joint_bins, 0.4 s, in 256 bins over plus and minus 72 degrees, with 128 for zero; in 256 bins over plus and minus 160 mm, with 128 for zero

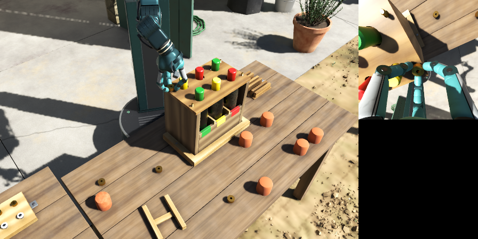R joints 9 42 76 38 -100 123, 612 -13 293, 0 0 -100, -47 -88 0, 26, tips 0 -23 152, 18 10 152, -17 10 152. Torso joints 744. Base. Camera 1495 -174 1037, -68 15 -72, 22 98 0

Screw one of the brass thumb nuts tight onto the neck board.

122 118 147 95 149 185 12 128 131 127 125 126 127 132 126 127 128 128 128 128
